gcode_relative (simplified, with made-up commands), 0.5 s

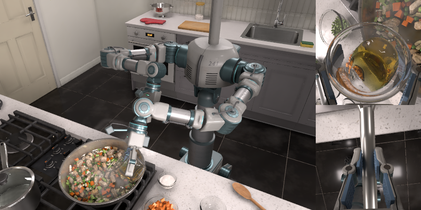R 457 -70 138, 42 4 -91, 8 -100 -1, 16. L 733 77 158, 62 16 -77, -49 -69 -54, 79. Base. Camera 1114 509 820, -65 -50 -57, -61 79 -1

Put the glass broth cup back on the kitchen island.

T1 G91 G1 X0.0 Y0.0 Z0.0 A0.0 B0.0 C0.0 S0.0
T2 G91 G1 X-2.8 Y0.1 Z1.2 A-18.8 B-6.1 C1.1 S69.5
